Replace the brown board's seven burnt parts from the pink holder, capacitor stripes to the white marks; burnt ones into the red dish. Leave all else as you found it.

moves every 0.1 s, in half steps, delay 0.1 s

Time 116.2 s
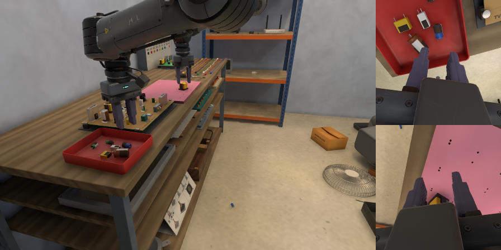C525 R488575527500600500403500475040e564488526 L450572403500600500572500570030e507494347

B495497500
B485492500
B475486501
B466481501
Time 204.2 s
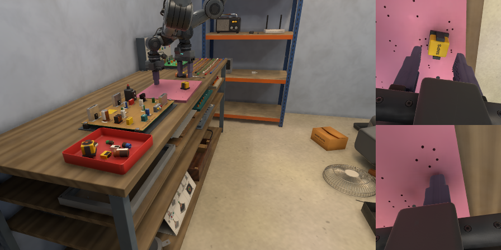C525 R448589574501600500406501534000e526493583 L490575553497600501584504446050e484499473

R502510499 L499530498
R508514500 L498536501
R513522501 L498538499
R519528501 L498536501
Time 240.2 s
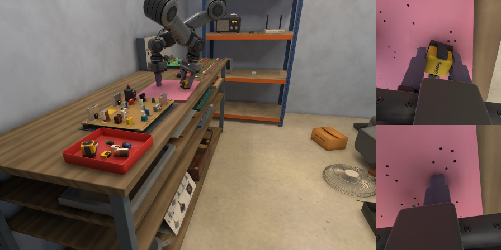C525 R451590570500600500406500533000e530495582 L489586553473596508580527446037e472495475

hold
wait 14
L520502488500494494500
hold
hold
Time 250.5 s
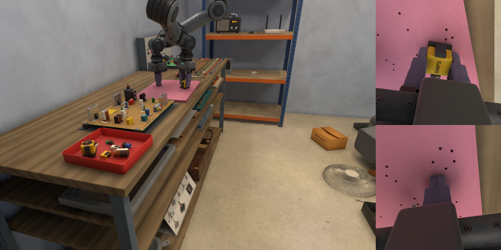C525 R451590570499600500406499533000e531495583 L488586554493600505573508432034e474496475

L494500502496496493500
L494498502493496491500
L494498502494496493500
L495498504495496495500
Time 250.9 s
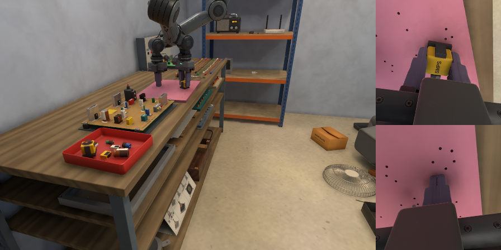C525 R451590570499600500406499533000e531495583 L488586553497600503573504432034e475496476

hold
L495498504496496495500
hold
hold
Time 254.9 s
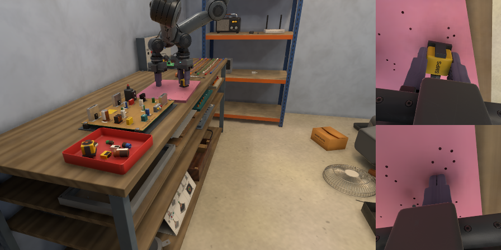C525 R451590570499600500406499533000e531495582 L488583554500600501574501433033e477496477

R506516500 L506472492
R502508501 L493458475501498504500e501502473
R498498501 L478450450502494508500e499502451
R496484501 L472454421503490512500
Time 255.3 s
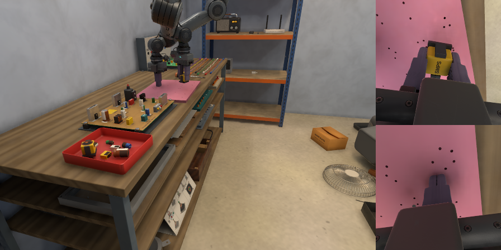C525 R451590570500600500406500533000e530495582 L486574548497600502576504435033e477497470

R496470501 L475464403505488519500
R502472501500502500500 L483482403506490523500
R507480504500504500500 L492496411508492523500
R511478511500510500500 L491500417508492521500
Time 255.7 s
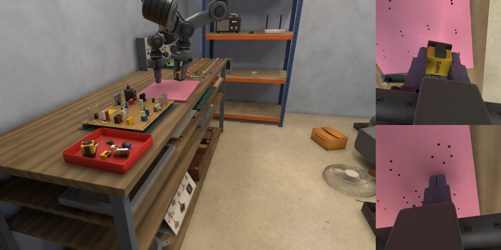C525 R451584571500600500406500535000e533496583 L483569528480598507579520441033e469491447

R525468522500520500500 L486500421507490517500e415428447
R538462533500528500500 L484500428508492514500e421428468
R551456542500536500500 L475502426507492510500e427426477
R560446552500546500500 L454502417506488507500e439424473
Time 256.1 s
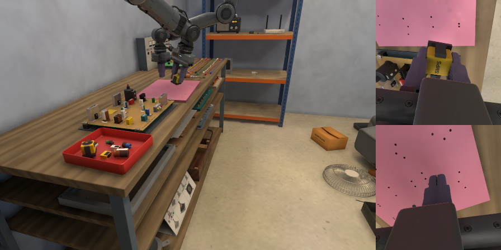C525 R459575578499600500415499553000e546500582 L478569510469594510579532448033e451475438

R569450560500552500540 L439502415505488503500
R575468560499554498540 L432502419504488499500
R575486562501556498540 L422502428502488493500
R573496561502554499540 L407502435499490488500e503440435
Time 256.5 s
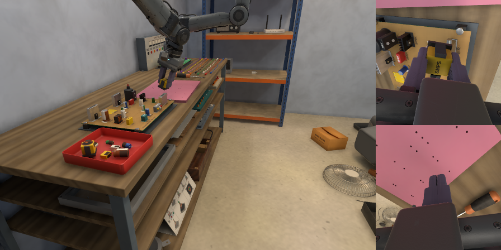C525 R475567591500600500444500583014e563503577 L463569493469594510584533457033e446460426

R561500554500546500540 L393504443497490480500e495442458
R541502536500532500540 L378504451494488472500e486452481
R522502521500518500540 L371500453491488469500e481464499
R508500508502508499540 L371498453491488469500e477474515
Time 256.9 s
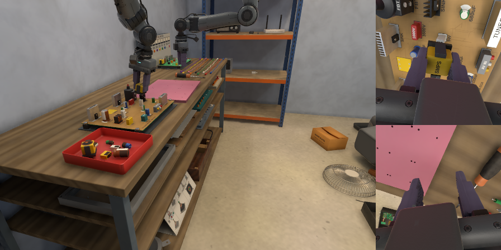C525 R485568600499600500467500595065e571503574 L437569480486599505592514463033e444449420

R501500502502502499529 L385506453493488475500e478488525
L406522453495488483500
L437534461497492490500
L469538479499496496500
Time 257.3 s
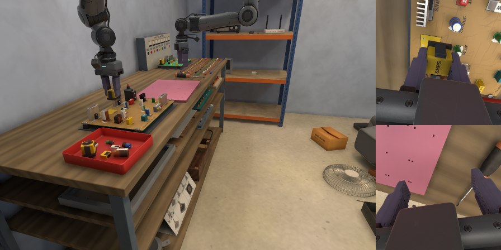C525 R485567600499600501468499595094e571503575 L416573470501600501596499471033e440448426

L492536494
L499530498
L500522500
L500514500
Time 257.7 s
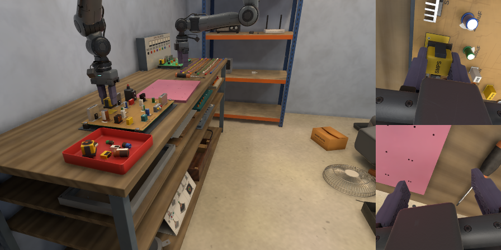C525 R485567600499600501468499595094e571503575 L415580469501600500596499472033e440452429

L501508502
hold
L500500500
hold
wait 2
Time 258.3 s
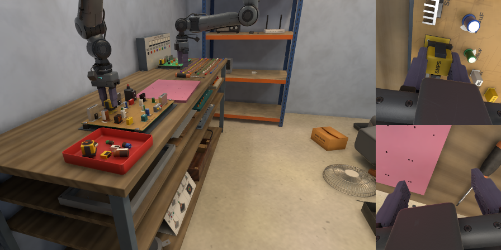C525 R485567600499600501468499595094e571503575 L415581469501600500596499472033e440453429

hold
L496498501
L495498504
hold
L498500501
hold
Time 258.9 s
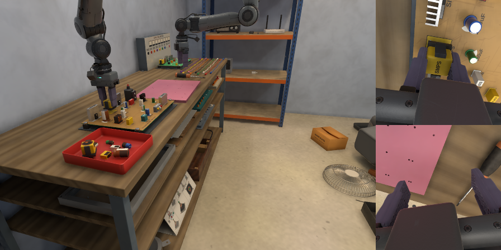C525 R485567600499600501468499595094e571503575 L414581469501600501596499472033e440453430

hold
L500502500498500501500
L498506499
L499510498498500501500
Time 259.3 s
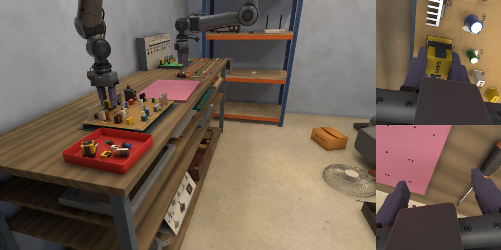C525 R485567600499600501468499595094e571503575 L414582469501600500596499472033e440454431

L500510500
L501508502
L501510502
hold
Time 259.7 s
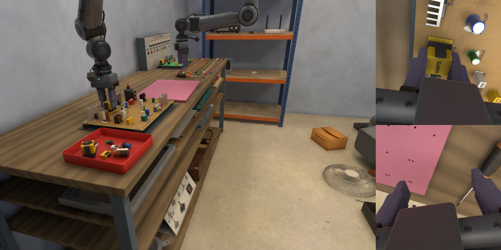C525 R485568600499600501468499595094e571503575 L414583469501600500596499472033e440454431

hold
L501506502
L501504502
L501502502
L501500502
hold
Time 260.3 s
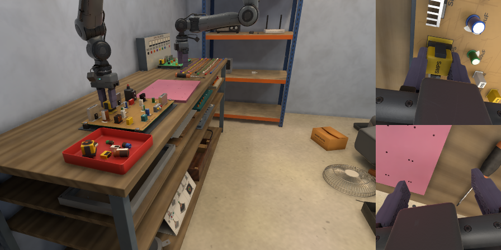C525 R485568600499600501468499595094e571503575 L414583469501600499596499472033e440454431

L501500502
L501500502
hold
L500504500
L500506500
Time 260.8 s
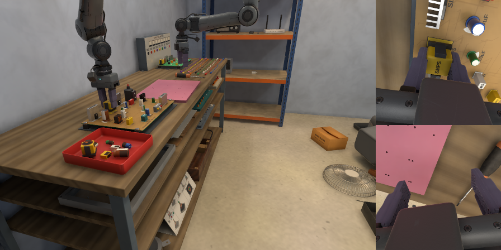C525 R485567600499600501468499595094e571503575 L414583469501600499596499472033e440455432

L500504500
hold
hold
L500504500
L500506500
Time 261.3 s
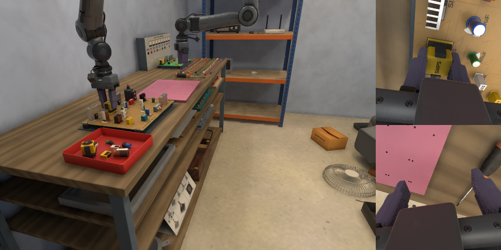C525 R485568600499600501468499595094e571503575 L414584469501600499596499472033e440455432

L500506500
L500506500500498500513
hold
hold
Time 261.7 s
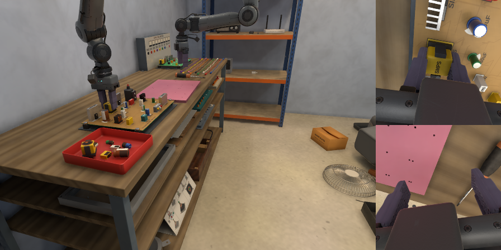C525 R485568600499600501468499595094e571503575 L414584469501600500596499472033e440456432

hold
hold
hold
L500498500
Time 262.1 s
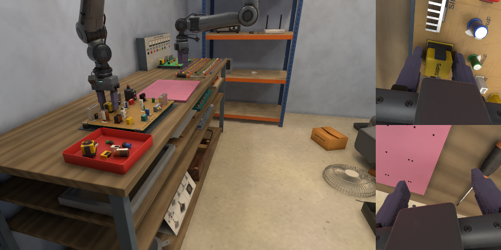C525 R485568600499600501468499595094e571503575 L414585469501600499596499472046e440456433

L500484500
L501466498
L507438488
L518418474500502500540e508440440
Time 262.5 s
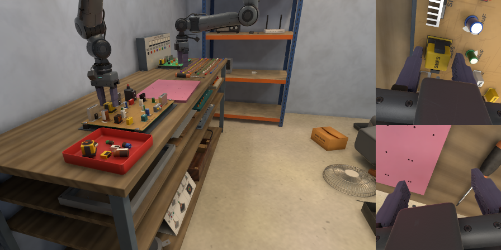C525 R485567600499600501468499595094e571503575 L415577469501600499596499473046e440451427

L529420457501502502540e519436428
L537440448502500501540
L530476465502500499540
L511506489499500498531
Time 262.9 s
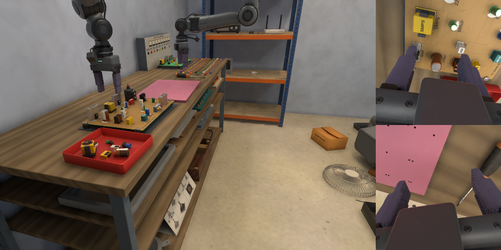C525 R485568599500600500468499595094e571503575 L422564459500600500596500472078e445440414

L501512502
hold
hold
hold
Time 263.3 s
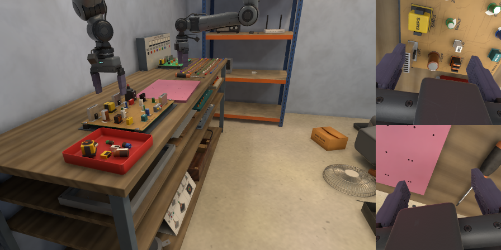C525 R485568600499600501468499595094e571503575 L422566459500600500596499472094e445441415

hold
hold
hold
hold
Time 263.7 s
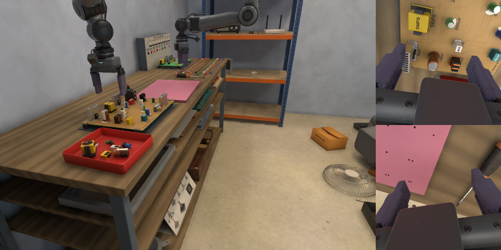C525 R485568600499600501468499595094e571503575 L422566459500600500596500472094e445441415

hold
hold
hold
hold
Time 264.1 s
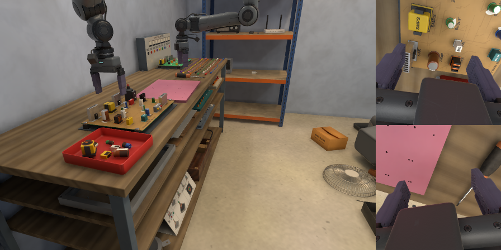C525 R485568600499600501468499595094e571503575 L422566459500600500596500472094e445441415

done
